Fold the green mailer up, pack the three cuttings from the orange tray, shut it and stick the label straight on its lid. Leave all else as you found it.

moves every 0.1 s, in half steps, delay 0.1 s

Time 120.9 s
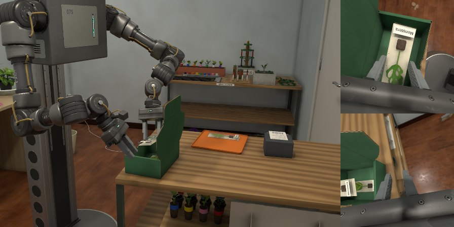C516 R470620516560580499477516404025e375595530 L483625568501589454406516530051e503552658

hold
hold
L497532490507504502500e495502474
L494564482513506507500
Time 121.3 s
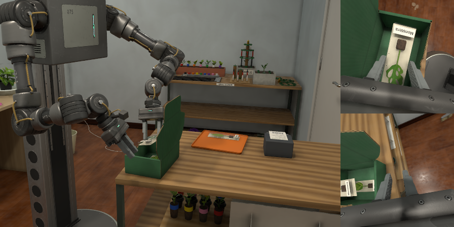C516 R470620516560580499477516404025e375595530 L483625568501589453406516529051e503552659

L496584485519504511500
L498582494519502511500
L498564501513500507500
L498542501505500503511
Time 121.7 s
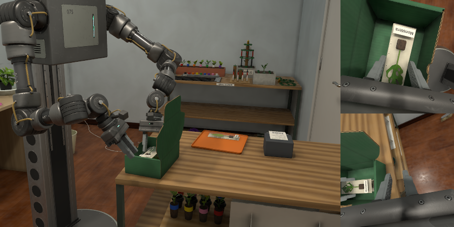C516 R470620516560580499477516404025e375595530 L482641565494593464406507534051e498556648

L500520503
hold
hold
hold
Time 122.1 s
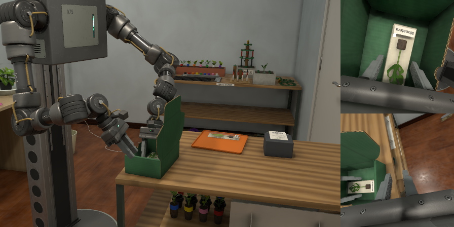C516 R470620516560580499477516404025e375595530 L482646566492594466406504534062e496558646

hold
L500456500495500497500
L501414502488500491500
L504394512481496489500e539462559
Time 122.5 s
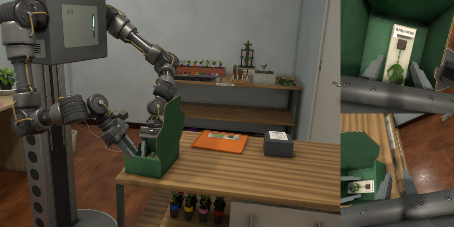C516 R470620516560580499477516404025e375595530 L482644566493594465406505534062e497557647

L508406529479490489497e533470578
L519442564482480494500e522484600
L530480593492470499497
L536502611495464504500
